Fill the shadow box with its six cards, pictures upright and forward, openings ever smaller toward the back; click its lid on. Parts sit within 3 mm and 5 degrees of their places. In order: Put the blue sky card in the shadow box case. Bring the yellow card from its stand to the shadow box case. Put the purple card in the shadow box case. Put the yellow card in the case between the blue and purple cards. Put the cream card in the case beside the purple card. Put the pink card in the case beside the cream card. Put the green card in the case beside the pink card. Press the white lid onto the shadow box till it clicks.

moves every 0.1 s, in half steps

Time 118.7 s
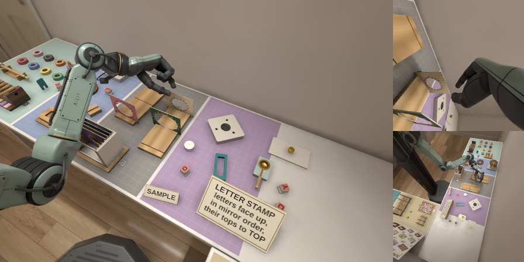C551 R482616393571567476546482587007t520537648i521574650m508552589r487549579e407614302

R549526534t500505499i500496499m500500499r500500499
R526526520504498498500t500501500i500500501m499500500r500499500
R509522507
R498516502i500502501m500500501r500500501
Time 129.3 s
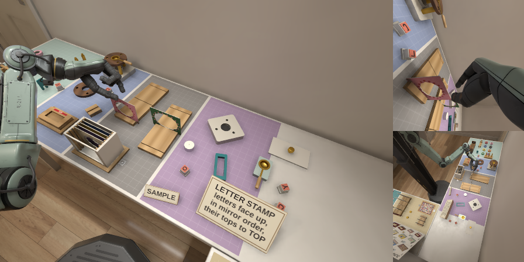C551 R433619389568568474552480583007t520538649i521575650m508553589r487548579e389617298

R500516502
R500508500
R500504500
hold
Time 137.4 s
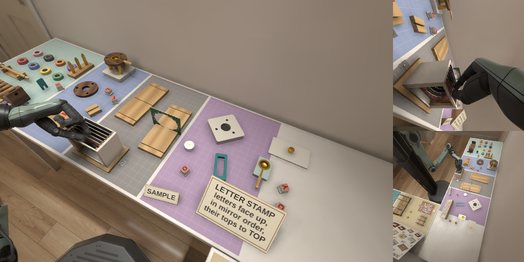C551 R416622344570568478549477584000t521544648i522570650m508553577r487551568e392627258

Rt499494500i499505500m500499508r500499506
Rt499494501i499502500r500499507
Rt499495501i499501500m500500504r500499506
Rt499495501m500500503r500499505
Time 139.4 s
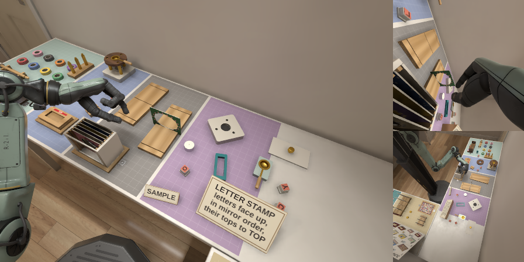C551 R446615359569569477549479585006t520538649i521574650m508553589r487548580e394625272

R588500543
R588500543500498498500
R588504545500496498500
R580510541
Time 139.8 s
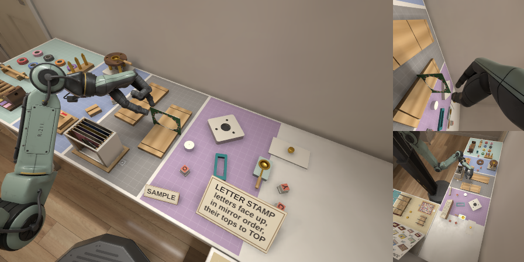C551 R466615369569569477548480585006t520538649i521574650m508553589r487548580e399623282

R559520531
R538528519
R517526509
R504520504500498500500
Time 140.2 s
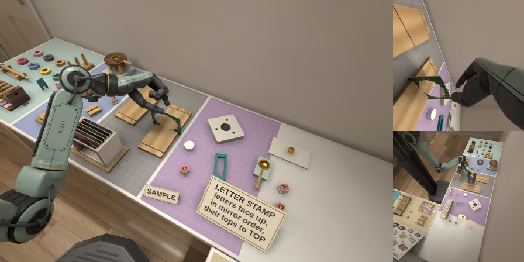C551 R475620373570568478547479586006t520538649i521574650m508553589r487548580e402622284

hold
R500506500
hold
hold
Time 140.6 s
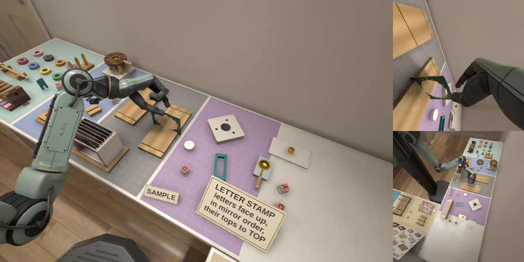C551 R475621373570568478547480586006t520538649i521574650m508553589r487548580e402623283

hold
R498506502
R498514502500498500500t500502500i500499500
R498522500t500505500i501496500
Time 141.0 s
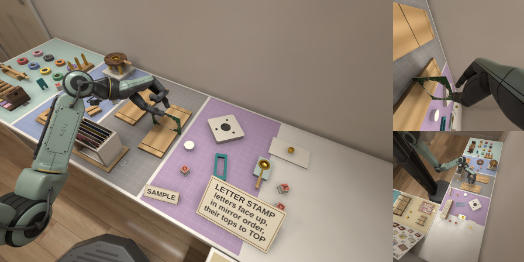C551 R475624374570568479546480586005t520539649i521574650m508553589r487548580e402623283

R498526500t500505500
R500522500t500505500i501495500
R500514500t500505500i500496500
R500506500t500505500i500496500
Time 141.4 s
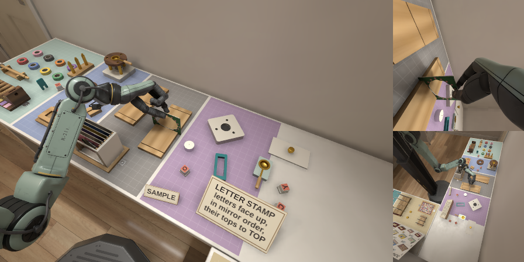C551 R475628374570568479546480586000t520546649i522568650m507553589r487548580e401623281

Rt500505500i500495500
Rt500504500i501495500
Rt500502499i500498499
Rt501506498i501495498m500500499r500500499
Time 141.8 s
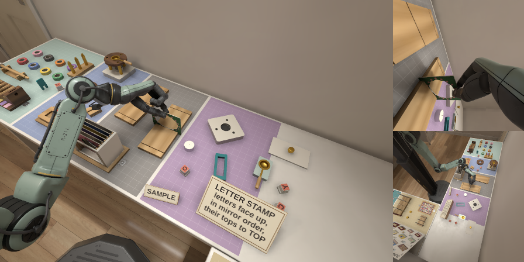C551 R475628374570568479546480586000t520548649i522566650m507553589r487548580e401623281

Rt501509496i501492496m501500496r500500496
R500498500t501510496i502490496
R500484500m500500496r500500496
R500466500m500500496r500500497
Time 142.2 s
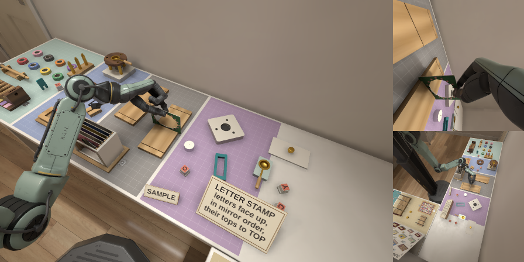C551 R475625374570568479546479586000t520549648i522565650m508553584r487548575e401623281

R498442500i501491497m500500496r500500497
R494420497m500500496r500501497
R483408491
R469406485500500498500m500500496r500501497
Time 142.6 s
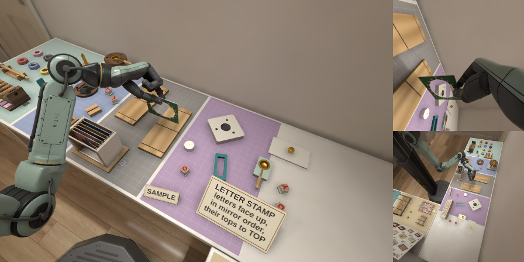C551 R472608372570568480546479587000t520549648i522565650m508553580r487549571e402621287

R447420472
R429438464498502498500m500501497r500501497
R416462457498504498500
R408482454498504496500
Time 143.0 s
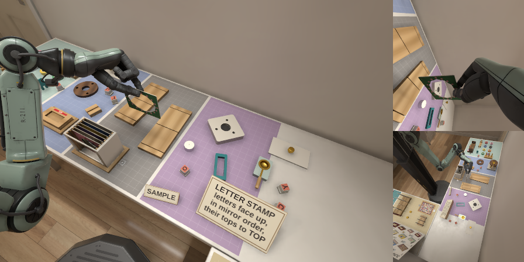C551 R456596364571567479546478586000t520549648i522565650m508554576r487550568e398621289

R406496452m500500499r500502499
R404500452496504498500
R406502452496504498500
R406504454496502498500
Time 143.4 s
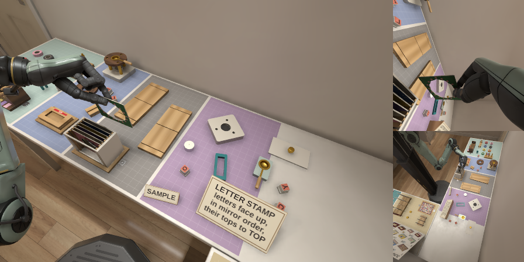C551 R435595354573565478546478586000t520549648i522565650m508554576r487552567e391623281

R406502454496502498500
R408502454498504498500
R422502460498504498500
R439504469
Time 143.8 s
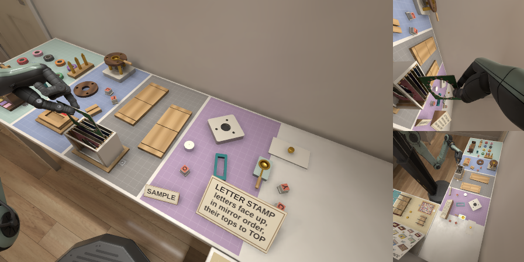C551 R417595344573564476546478586000t520549648i522565650m508554576r487552567e386624276

R462510481
R483512491498502500500
R496510498
R500506500
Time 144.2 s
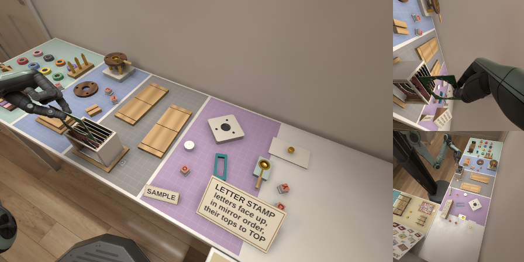C551 R414597343573563475547479586000t520549648i522565650m508554576r487552567e385625274

hold
hold
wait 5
R498506500498500500500
R498510500
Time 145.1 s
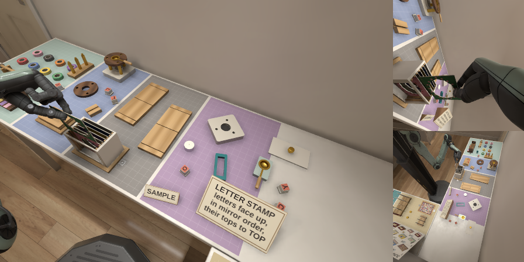C551 R414598343573563475547480586000t520549648i522565650m508554576r487552567e385625273

R500512500498500500500
R500512500
R500512498
R500512498
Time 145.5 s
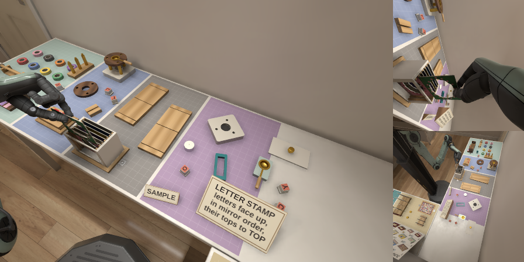C551 R413601342573563474547480586000t520549648i522565650m508554576r487552567e386625272

R498510500
R496506502
hold
hold
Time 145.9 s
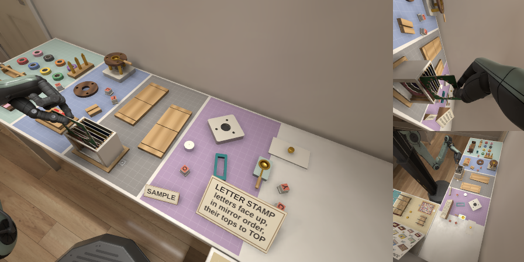C551 R413602343573563474547480586000t520549648i522565650m508554576r487552567e386625271

R500500500
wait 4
R502504500498500502500
R502510500
R504514498500500504500
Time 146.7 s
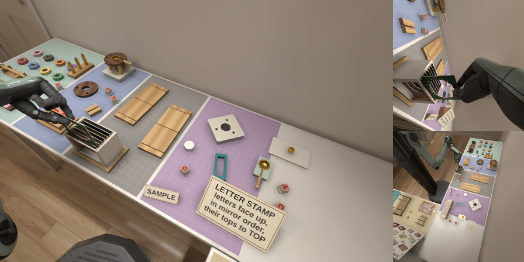C551 R413604343572564474548482586000t520549648i522565650m508554576r487552567e386625271

R506518496502500506500
R506526496504500506500
R506536496504500506500
R506544498502500506500
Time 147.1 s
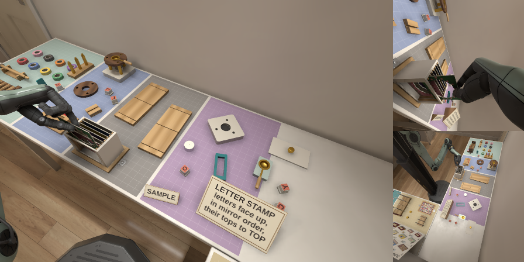C551 R414611342569568475548481585000t520549648i522565650m508554576r487552567e389626266

R504552498502500506500
R502550498
R502544500t501507498i501493498
R500530500500500500500t500502499i500498499
